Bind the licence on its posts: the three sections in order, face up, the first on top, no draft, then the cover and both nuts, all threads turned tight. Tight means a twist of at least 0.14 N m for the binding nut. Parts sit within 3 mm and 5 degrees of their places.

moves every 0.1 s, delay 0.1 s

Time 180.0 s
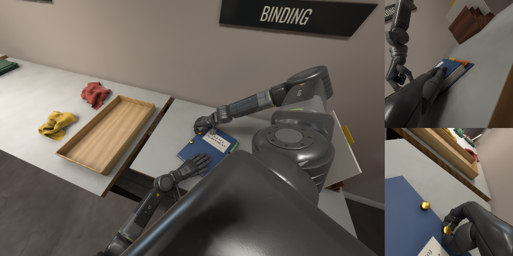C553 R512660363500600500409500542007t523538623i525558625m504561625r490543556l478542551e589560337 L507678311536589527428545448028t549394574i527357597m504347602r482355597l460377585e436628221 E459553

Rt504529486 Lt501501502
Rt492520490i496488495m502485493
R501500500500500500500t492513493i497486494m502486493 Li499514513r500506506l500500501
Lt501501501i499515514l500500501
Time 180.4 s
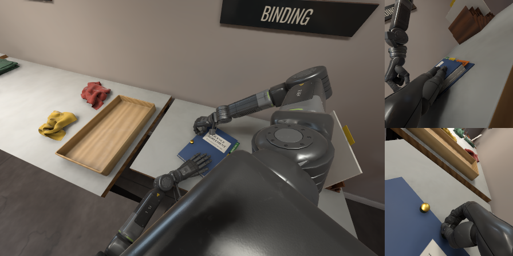C553 R511660363499600500409499541000t528552618i523556624m507558624r490543556l478542551e589560337 L507678310536589527427545448028t550394574i527357596m504347602r482355597l460377585e437628220 E459553

Rm500485493
Rt492514493i497485494 Li499514513
Rt493514493
R503500499t493508496i497489496m498489495r500499501l500500501 Li498514513r500505506
R505500500500501498500t490491502i499500499m498498498r500499502l501499503
Rt490475505i500510501m499508500r500498505l501498507
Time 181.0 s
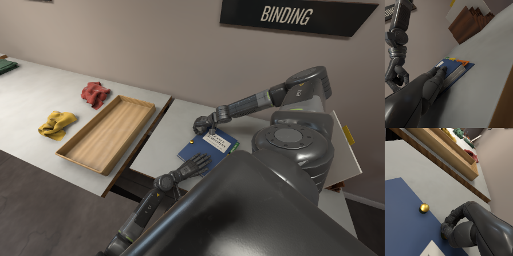C553 R511660363499600500409499542000t528552618i523558625m507558625r490542557l478541552e589560337 L507678310536589527428545448028t550394574i527357597m504347602r483355597l460377585e437628220 E459553

Rt489471506i500513502m499511501r500498509l500498505
Rt488468507i500511502m499511501l500499503 Lm497516515
Rt486473504i500505500m500506500l500500502 Lr500505505
Rt494492501m500501500r500500502
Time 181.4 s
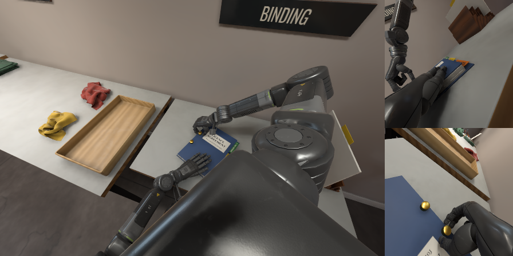C553 R512660363500600500409500542035t516520624i523570627m506570625r490540565l478539557e589560337 L506678311536589527428545448028t549394574i527357597m504346602r482355597l460377585e436628221 E459553

Rt499503500
Rt502508500l500500501 Lt501502502r500505506
Rt502508500 Li499514514
Rt501507500i500499499 Ll500500499
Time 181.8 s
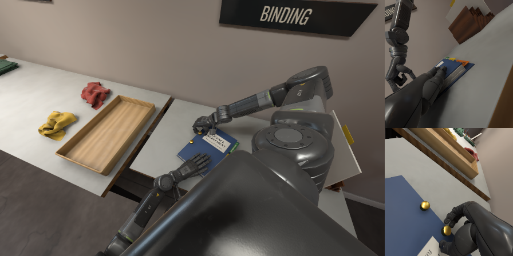C553 R512660363500600500409500542031t515523624i523570626m506569625r490540566l478539559e589560337 L507678311536589527428545448028t549394574i527357597m504346602r482355597l460377585e436628221 E459553

Rl501500501 Lt501501502r500506506
Ri500499500 Lt502501502i499513513l500500499
Li498514513l500500501
Lr500505505l500500501
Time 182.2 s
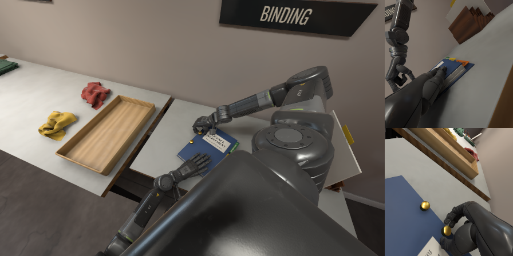C553 R512660363500600500409500542027t515527624i523569626m506569625r490540566l479539559e589560337 L507678311536589527428546448028t550394574i527356597m504347602r482355598l460377584e436628221 E459553

R499500501500499500500t500500501 Li499515514
R499500500500495500500t500499500 Lt501502501i499514513m498516514
R499500500500492500500 Lt502502501
R499501501499491500500t500498500
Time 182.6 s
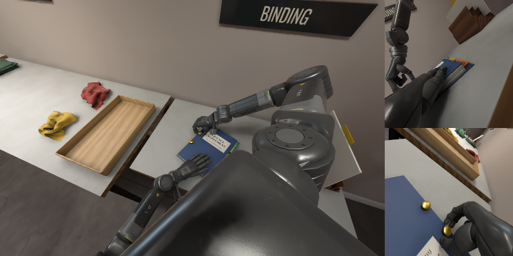C553 R512660363500600500407500537026t515527624i523569626m506569625r490540566l479539560e588559337 L507678311536589527428546448028t549395574i527357597m504347602r482355598l460377585e436628221 E459553

R499500502500491500500t500498500 Lt501501501i499513512
R499500502500491500500t499497500 Lt502501502
R499500501500490500500e492492507 Li499512511m497515514
R499500502500490500500 Lt501501501i498513512
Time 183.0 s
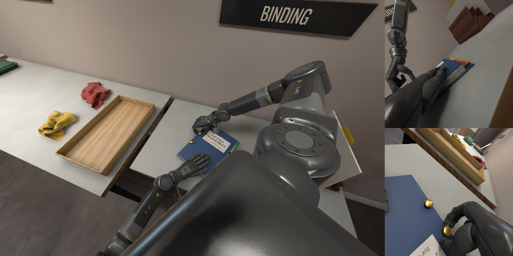C553 R512660363500600500403500525029t515525624i523569626m506569625r490540566l479539560e586556339 L507678311536589527428546448028t550395574i527357597m505347602r482355597l460377585e436628221 E459553

R499500501500491500500 Lt501501501
R500500500500491500500 Ll500500499
R499500500500490500500
R499500500500485499500
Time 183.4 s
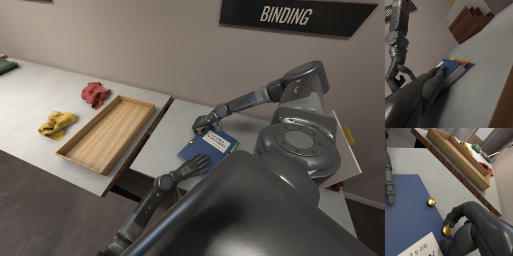C553 R512660363500600500401500513030t515524624i523569626m506569625r490540566l479539560e586558339 L507679311536589527428545448028t549394574i527356597m504347602r482355597l460377585e436628221 E459553

R498500501500475499500 Ll500500501
R498500501500464500500 Ll500500501
R498500502499456501500
R498500502499453501500i501500499
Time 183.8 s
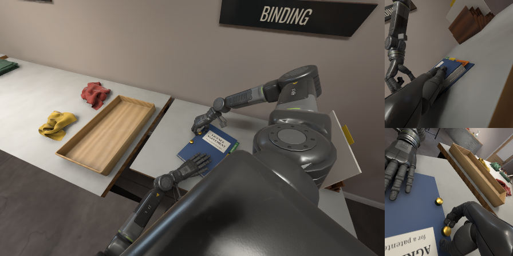C553 R512660363500600500405500470030t515524624i523569626m506569625r490540566l479539560e582562341 L507679311536589527428545448028t549394574i527356597m504347602r482355597l460377585e436628221 E459553

R498499502500465500500
R498500501500482500500
Rt500501500
R500500500i499500501 Lm497516514
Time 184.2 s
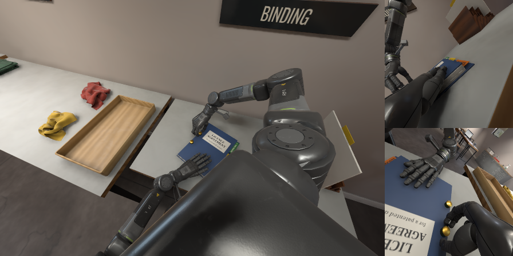C553 R512660363499600500418499442030t515524624i524569625m506569625r490540566l479539560e577565344 L507679310536589527428545448028t550394574i527356597m504347602r482355597l460377585e437628220 E459553

hold
Rt500504500i499497500m500495500 Lt501501502
R500500501t500505500i500494500
R501501501m500495500
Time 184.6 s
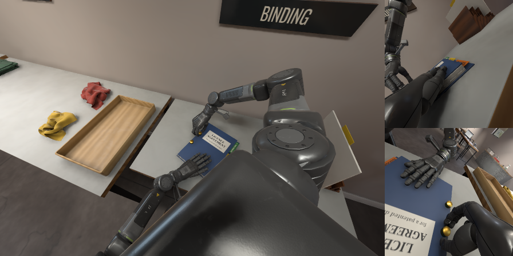C553 R512660363499600500418499442023t515528624i523566625m506566625r490540566l479539560e577565344 L507679310536589527428545448028t550394574i527356597m504347602r482355597l460377585e436628220 E459553

Rt500504500i500495500m500495500 Lt501502502
R500500501500502499500t500504500i500494500m500497500 Lt500501502
R499500501500506499500i500499500m500500499
R500500501500512500500t500502500m500500499 Lt500501501
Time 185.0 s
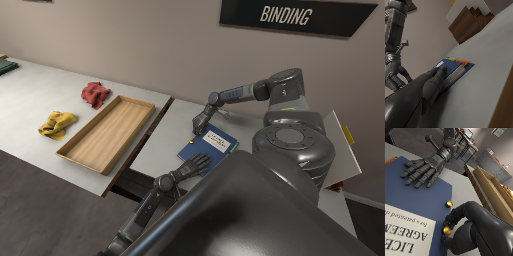C553 R512660363500600500417500445017t515531625i524563626m506564626r490540566l479539560e578565343 L507679310536589527428545448028t550394574i526356597m504347602r482355597l460377585e437628221 E459553

R500501501500517500500t501509497i499493497m500493497r500500499l500500499 Lt501501501i499514512
R500500501500521500500t502521492i498486495m499486495r500500497l500500497
R500500501500522500500t504531485i497481493m499481492 Lt500501502
R500500501500522500500t504530486i497483494r500500497 Lm497515515
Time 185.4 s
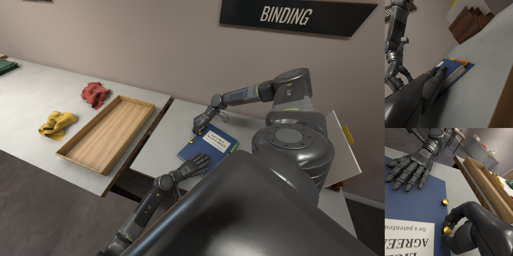C553 R513660363500600499405500467013t514534623i525561625m506563625r490540564l479540557e582563341 L507679311536589527428545448028t550394574i527357597m504347602r482355597l460377585e437628221 E459553

R499499501500522500500r500500497l501500498 Li499515513
R499499502500522500500t506529487l501501498 Lr501505506
R499500502501523500500t508529486m499481491r500500497l501501498 Lt501501501
R500500502501521500500r500500497l500500498 Lm498517515
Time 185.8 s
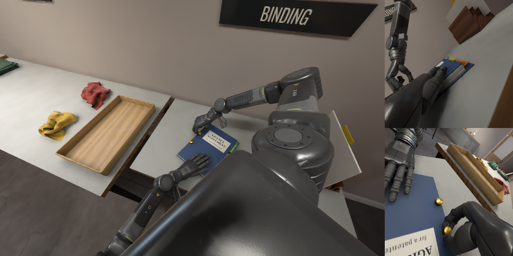C553 R512660363499600499400499496012t511535623i525559625m507564626r490540561l479540555e586561339 L507678311536589527428545448028t550394574i527357597m504346602r482355597l460377585e436628221 E459553

R500500503500515500500 Li499515514r501505505
R500500503500510499500t510529487i496487495m497479491r500501497l500500498
R500500503500508499500 Lm497515513r500504504
R500500504500507499500t512529487m498479490l500501498 Li499514513r500505505
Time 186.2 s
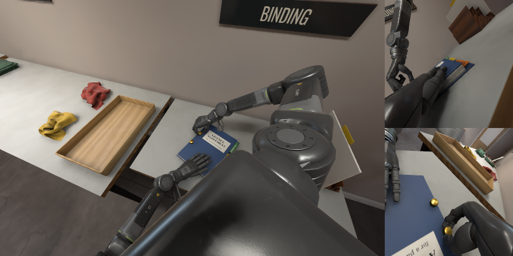C553 R513660363500600500401500512011t511535623i525558625m505564626r491541558l479540553e587560338 L507678311536589528428546448028t550394574i527357597m504347602r483355597l460377585e437628221 E459553

R500500504500507500500
R500500503500507500500i496486494m501481491r499501499 Li499514513l500499499
R500500502500507500500
R501500502500505499500 Lt500501502m497515514l500501500
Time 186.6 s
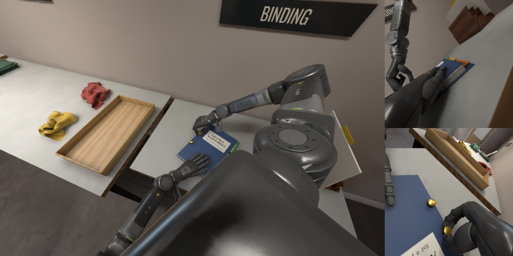C553 R512660363499600500402499520012t512535623i525559625m508564626r490542557l479541551e588559338 L507679311536589527428545448028t550394574i527357597m504347602r482355597l460376584e437628221 E459553

R501500502500505499500t512529487r500501499l500501499 Ll500501501
R500500503500504499500
R501500503500504500500m498479490r500501499
R502500504501504500500t498522489m497478489
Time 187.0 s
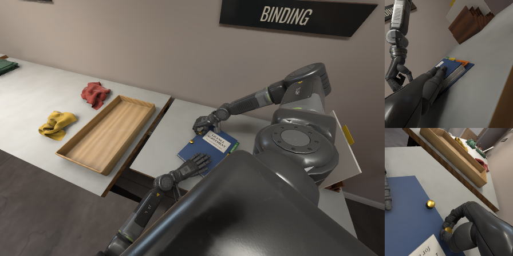C553 R512660363499600499403499525000t527550618i523557624m508561625r490542556l478542551e587558338 L507679311536589527428545448028t550394574i527356596m504346602r482355597l460377585e437628221 E459553

R504500503500504499500t493514493i498486494m497483492 Lt501501502i499514514r500505506
R504500503500504499500
R504501503500504499500m503487494 Lt502502502
R505502502500504499500t492515492i497485494m502486493 Lt501502502i499513513
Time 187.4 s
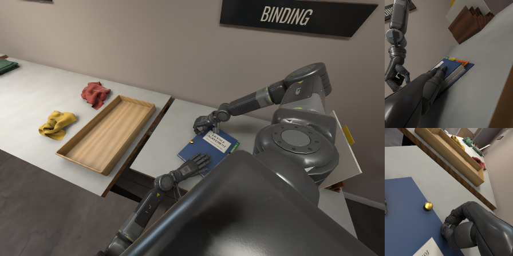C553 R512660363498600500405499530000t527550618i523557624m504558624r490543556l478542550e588558338 L507679311536589527427545448028t551394574i527356597m504346601r482355597l460377585e437628221 E459553

R505502501500504498500m501485493 Lm498516515
R505502502500505498500 Lt504503502r500505505
R505502502500506498500m499484492
R505502502500508499500 Lm497516515
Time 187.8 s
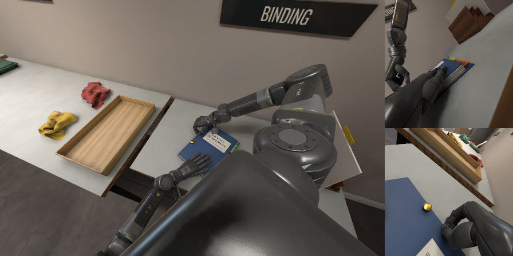C553 R512659363499600500406499535000t527550619i522556624m506559625r490543556l478542550e589559337 L507679311536589527427545448029t551395574i527356597m505346602r483355597l460377585e437628221 E459553

R506502502500508499500 Lr500505506
R506502502i499484494m499483492 Lt503502502
Lr500506506
Rt493516492 Lt502502502i498513512r499504504
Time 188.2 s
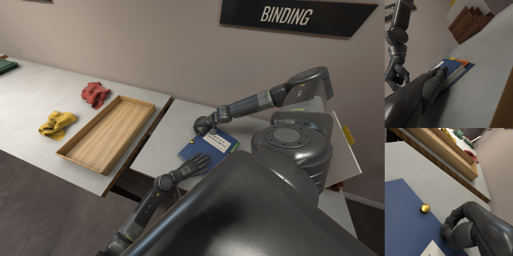C553 R512659363498600500409498541000t527549619i524556625m509559625r490543556l478542550e590560336 L507678311536589527427545448029t551395574i527356597m505346602r483355597l460377585e437628221 E459553

hold
R500500501500500500500t492517491i496484493m496482492 Lt501502502r499506506
Rt492518491 Li498514512
Lt501501502m496516515
Ri496482493 Lt501501502i498514512
